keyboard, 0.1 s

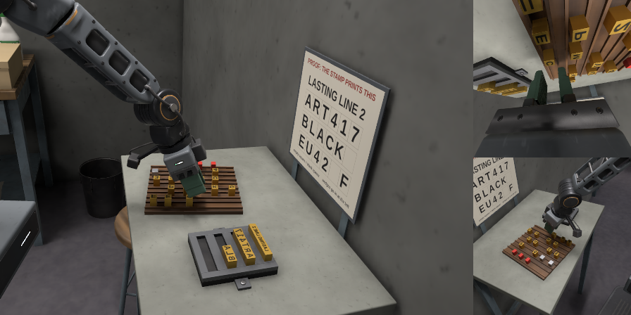R -52 447 734, 40 92 5, -12 -1 99, 23. Camera 1369, 4 45 89, 100 -8 0

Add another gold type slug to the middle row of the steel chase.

> f6
